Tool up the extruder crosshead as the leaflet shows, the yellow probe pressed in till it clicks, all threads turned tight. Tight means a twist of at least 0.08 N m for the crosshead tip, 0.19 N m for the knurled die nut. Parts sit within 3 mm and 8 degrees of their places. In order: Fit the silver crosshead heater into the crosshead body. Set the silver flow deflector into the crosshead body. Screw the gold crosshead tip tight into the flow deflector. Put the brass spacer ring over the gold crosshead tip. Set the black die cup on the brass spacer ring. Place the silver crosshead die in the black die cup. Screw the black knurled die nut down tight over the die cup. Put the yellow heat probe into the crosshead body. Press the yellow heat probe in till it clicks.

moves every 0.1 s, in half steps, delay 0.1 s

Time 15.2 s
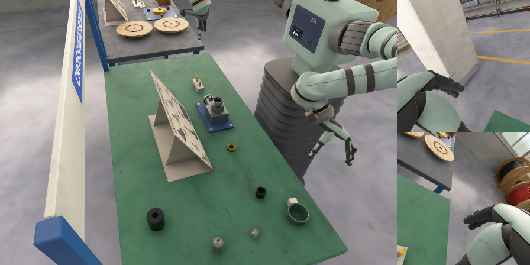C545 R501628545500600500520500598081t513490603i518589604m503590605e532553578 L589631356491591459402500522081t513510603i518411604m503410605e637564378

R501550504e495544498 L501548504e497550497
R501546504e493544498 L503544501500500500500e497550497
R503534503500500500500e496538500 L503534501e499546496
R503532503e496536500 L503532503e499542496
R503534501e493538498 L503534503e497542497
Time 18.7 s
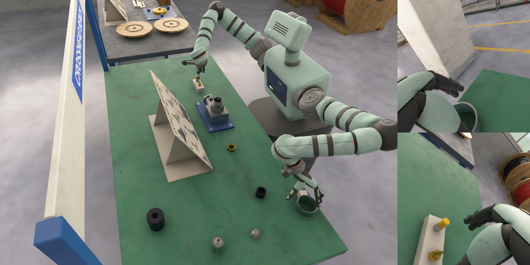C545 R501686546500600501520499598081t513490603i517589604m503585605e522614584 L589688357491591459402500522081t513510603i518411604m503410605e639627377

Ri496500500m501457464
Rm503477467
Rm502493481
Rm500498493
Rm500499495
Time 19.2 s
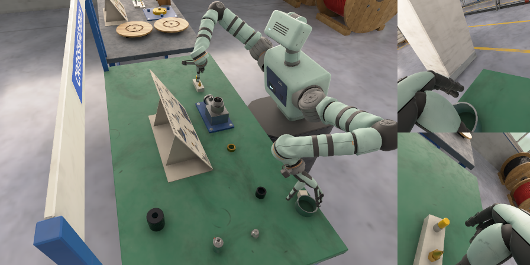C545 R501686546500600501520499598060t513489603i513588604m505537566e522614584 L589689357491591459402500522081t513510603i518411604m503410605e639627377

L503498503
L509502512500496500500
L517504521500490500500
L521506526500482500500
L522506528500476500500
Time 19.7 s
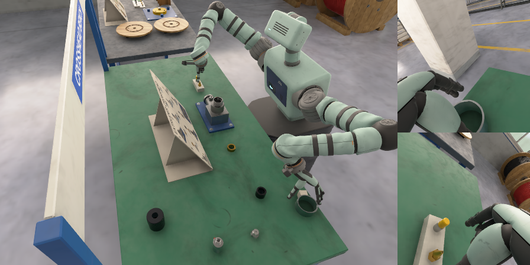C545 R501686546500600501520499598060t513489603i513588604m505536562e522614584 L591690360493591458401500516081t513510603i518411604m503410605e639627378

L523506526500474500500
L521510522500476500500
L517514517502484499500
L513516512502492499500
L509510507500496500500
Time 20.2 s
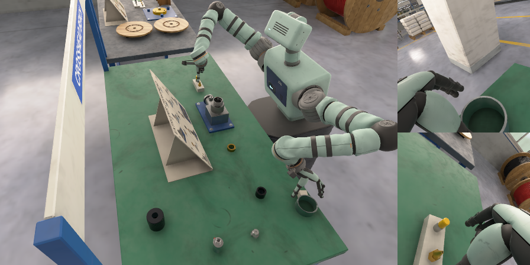C545 R501686546500600501520499598060t513489603i513588604m505536562e522614584 L596693365501591458400500497081t513510603i518411604m503410605e639628377

hold
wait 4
L500498500
hold
hold
hold
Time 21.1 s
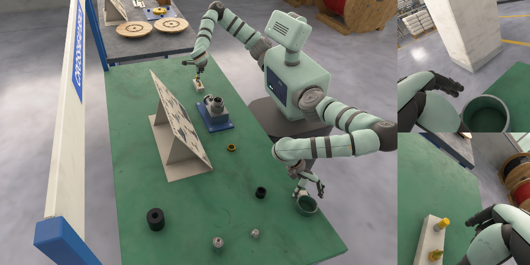C545 R501686546500600501520499598060t513489603i513588604m505536562e522614584 L597694365502591458400500496081t513510603i518411604m503410605e638628377

L505506496
L509516490t500498501i500502501m500503500
L508524486t500495501i500505501m500505500
L505526485t500496501m500505500
L504522488t500494500i500505500m500505500
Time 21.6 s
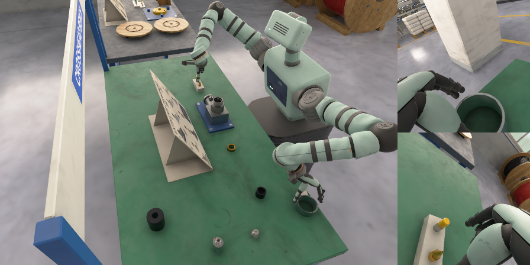C545 R501686546500600501520499598060t513489603i513588604m505536562e522614584 L598699362502591458400500496080t513507604i518415605m503414605e638628377

L502514495t500494500i500505500m500505500
L502506499i500505500m500505500
Lt500501500i500505500m500505500
Li500501500m500505500
Li500499500m500505500
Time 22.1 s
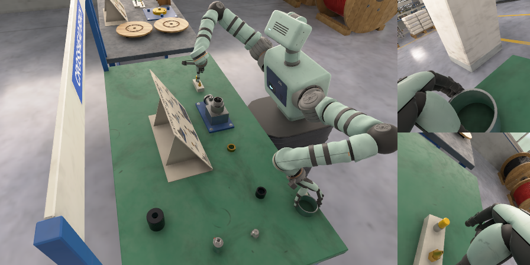C545 R501686546500600501520499598060t513489603i513588604m505536562e522614584 L598702361502591458400500496069t513503604i518422605m504421605e637629376

L501496502499500498500t500498500i500501500m499500500
Lt500482502i500511501m500504500
Lt501466498i499522499m500510499
Lt502455493i499528497m501515498
L503496501t502457493i499529497m501515498
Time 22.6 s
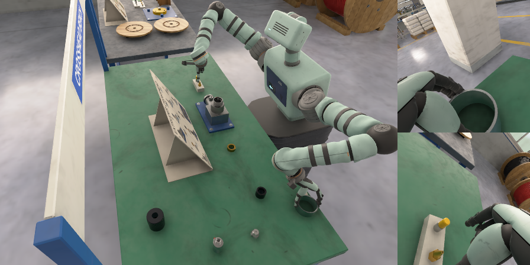C545 R501686546500600501520499598060t513489603i513588604m505536562e522614584 L598702361502591458400501496064t513500605i518423605m503423605e637630376

L503492501i499529496m501516498
L501486502
L490484502
L477482500
L460478501
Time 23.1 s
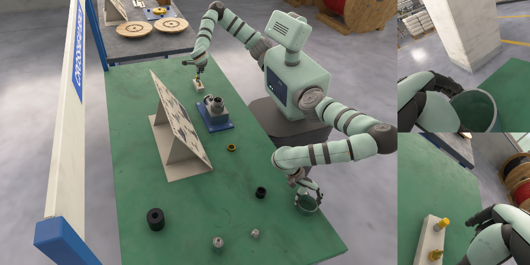C545 R501686546500600501520499598060t513489603i513588604m505536562e522614584 L596700361502591458400501496064t513499605i517423605m503423605e637629376

L445474502
L438472507501504502500
L436470512501508502500
L437468514500508500500
L431466522500510500500
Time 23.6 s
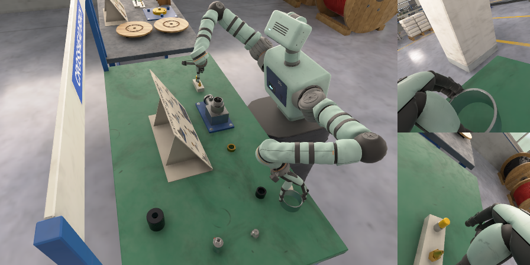C545 R501686546500600501520499598060t513489603i513588604m505536562e522614584 L580693362501591458400501499064t513499605i517423605m503423605e626635372

L423462534500516500500
L418456542498520501500
L413452557499526503500
L409450571501532502500e409450531
L414452582500538500500e409442541
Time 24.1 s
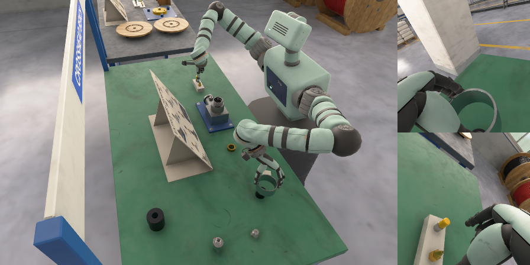C545 R501686546500600501520499598060t513489603i513588604m505536562e522614584 L557683373493591459402501518064t513499605i517423605m503423605e606629373

L420454588501540502500e418444549
L428458596501542502500e423446557
L434462602501544502500e430442568
L441464608503546501500e437450569
R503496501 L447466613503546501500e442462567
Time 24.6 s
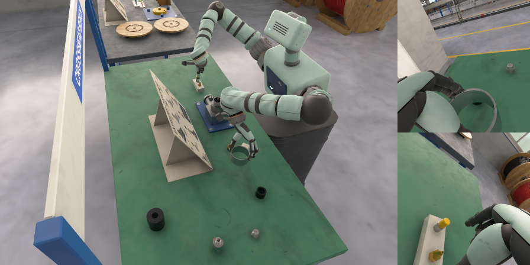C545 R501686546500600501520499598060t513489603i513588604m505536562e522614584 L536672399477590464416501555064t513500605i517423605m503423605e584612388

L453470617503544501500e445470568
L458474619503542501500e447480568
L463478621503542501500
L470480623503538501500
L477484624502534499500
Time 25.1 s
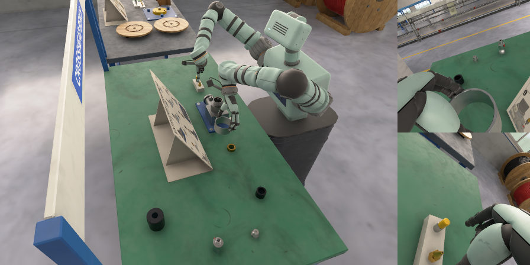C545 R501686546500600501520499598060t513489603i513588604m505536562e522613584 L523665432465590476444501583064t513500605i517423605m503423605e570604408

L484488626502530499500
L492492625504524500500
L499496616504520500500e464512574
L506500599
L509502580504506500500
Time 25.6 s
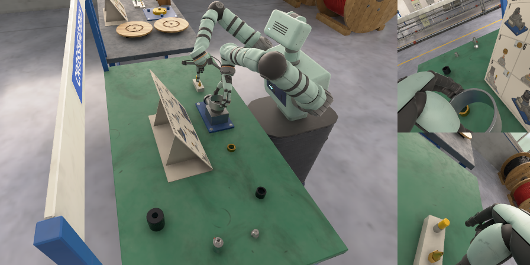C545 R501686546500600500520500598060t513489603i513588604m505536562e522613584 L520664465461591484465501594064t513500605i517423605m503423605e560602431

L510504560
L512504547502502499500
L511502534
L510500522
L508498510
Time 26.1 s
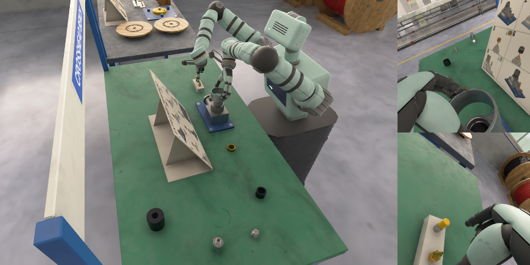C545 R501686546500600500520500598060t513489603i513588604m505536562e522613584 L522665480461591485466501594064t513500605i517423605m503423605e556604445

hold
hold
hold
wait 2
L503496497
hold
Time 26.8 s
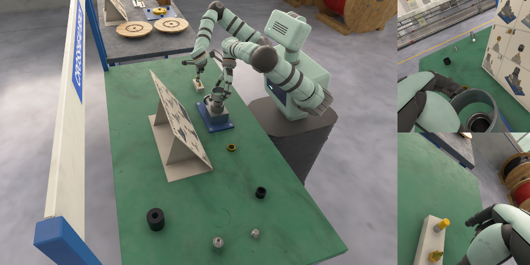C545 R501686546500600500520500598060t513489603i513588604m505536562e522613584 L522666481461591486466500594064t513500605i517423605m503423605e556604446

hold
L504498499
L501502497503500497500
L499510496504502494500
L499520496505502496500
L501528497502500499500
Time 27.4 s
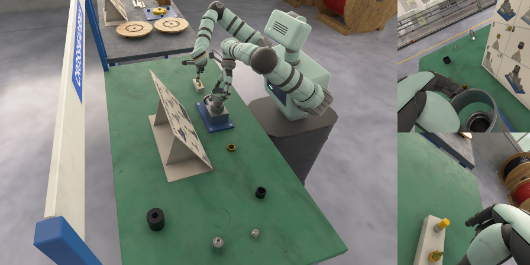C545 R501686546500600500520500598060t513489603i513588604m505536562e522613584 L522667480463592487467500594064t513500605i517423605m503423605e555605444

L504528499
L504526499
L504522499
L504522499
L504530499
